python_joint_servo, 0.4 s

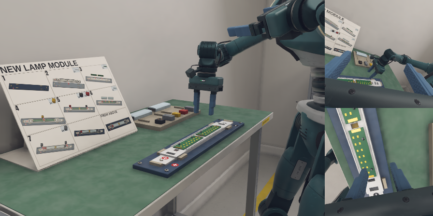R joints 57 26 -75 109 -120 94 18, 384 -45 935, 5 6 -100, 86 -51 1, 46. L joints -7 30 53 134 -61 84 -11, 311 284 1226, 53 -84 -7, -77 -51 38, 110. Torso joints 485. Base. Camera 484 1054 1197, 4 -97 -23, -100 -4 0
right.servo_j([0.993, 0.447, -1.317, 1.910, -2.098, 1.646, 0.318])
right.gripper.move(0.046)
left.servo_j([-0.130, 0.529, 0.919, 2.337, -1.063, 1.459, -0.185])
left.gripper.move(0.110)
torso.move(0.485)
base.move(0.000, 0.000, 0.000)

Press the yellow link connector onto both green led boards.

right.servo_j([0.928, 0.763, -1.215, 1.965, -2.048, 1.406, 0.070])
